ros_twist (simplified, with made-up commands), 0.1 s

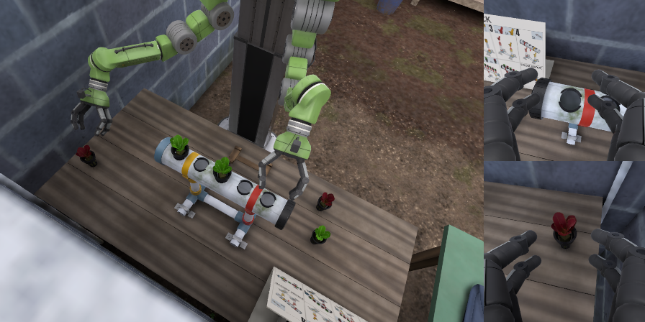R 627 -369 941, 78 16 -61, 20 -98 0, 66, tips 19 -41 147, 18 41 146, -18 41 146, -18 -40 147. L 607 346 1165, 78 12 -62, 15 -99 0, 65, tips 18 41 146, 18 -41 146, -18 -40 146, -18 41 146. Base. Camera 935 349 1825, -46 -16 -87, -46 88 8

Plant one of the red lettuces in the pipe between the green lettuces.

right_twist: {linear: {x: -0.007, y: -0.028, z: -0.020}, angular: {x: 0.02, y: -0.03, z: -0.03}}
right_gripper: {position: 0.066}
right_thumb: {thumb_x: 0.000, thumb_y: 0.000, thumb_z: 0.000}
right_index: {index_x: 0.000, index_y: 0.000, index_z: 0.000}
right_middle: {middle_x: 0.000, middle_y: 0.000, middle_z: 0.000}
right_ring: {ring_x: 0.000, ring_y: 0.000, ring_z: 0.000}
left_twist: {linear: {x: 0.000, y: 0.000, z: 0.000}, angular: {x: 0.00, y: 0.00, z: 0.00}}
left_gripper: {position: 0.066}
left_thumb: {thumb_x: 0.000, thumb_y: 0.000, thumb_z: 0.000}
left_index: {index_x: 0.000, index_y: 0.000, index_z: 0.000}
left_middle: {middle_x: 0.000, middle_y: 0.000, middle_z: 0.000}
left_ring: {ring_x: 0.000, ring_y: 0.000, ring_z: 0.000}
cmd_vel: {linear: {x: 0.000, y: 0.000}, angular: {z: 0.00}}
